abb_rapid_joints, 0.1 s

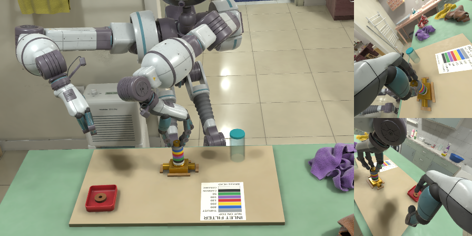R joints 2 105 46 98 110 -59 12, 734 -470 201, -3 22 -97, 98 18 1, 30, tips 24 24 133, 25 93 135, 8 54 93. L joints 150 -20 -122 42 115 -116 147, 806 -192 142, 0 1 -100, 15 -99 -1, 23, tips 21 -33 153, 34 -74 155, 9 -79 154. Torso joints 272. Camera 2145 -397 1103, -83 13 -54, 20 98 -8
T_ROB_R: MoveAbsJ [2.0,105.4,45.8,97.7,110.0,-59.3,11.6], vmax, fine, tool0;
T_ROB_R: g_MoveTo 29.5;
T_ROB_R: Set_thumb [24.3,23.7,133.4];
T_ROB_R: Set_index [24.7,93.1,134.7];
T_ROB_R: Set_middle [8.2,54.1,93.0];
T_ROB_L: MoveAbsJ [150.3,-19.6,-121.6,42.0,115.1,-115.7,147.5], vmax, fine, tool0;
T_ROB_L: g_MoveTo 23.4;
T_ROB_L: Set_thumb [20.8,-32.9,153.0];
T_ROB_L: Set_index [34.0,-74.0,155.2];
T_ROB_L: Set_middle [9.0,-79.3,154.1];
Set_torso [271.9];

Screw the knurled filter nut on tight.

T_ROB_R: MoveAbsJ [2.1,105.3,45.8,97.7,110.0,-59.3,11.6], vmax, fine, tool0;
T_ROB_R: g_MoveTo 29.7;
T_ROB_R: Set_index [24.7,93.1,134.6];
T_ROB_R: Set_middle [8.0,54.2,92.3];
T_ROB_L: MoveAbsJ [150.4,-19.7,-121.5,42.1,114.9,-115.8,147.3], vmax, fine, tool0;
T_ROB_L: g_MoveTo 5.1;
T_ROB_L: Set_thumb [22.3,-48.9,149.0];
T_ROB_L: Set_index [32.5,-67.5,152.2];
T_ROB_L: Set_middle [8.5,-70.9,151.2];
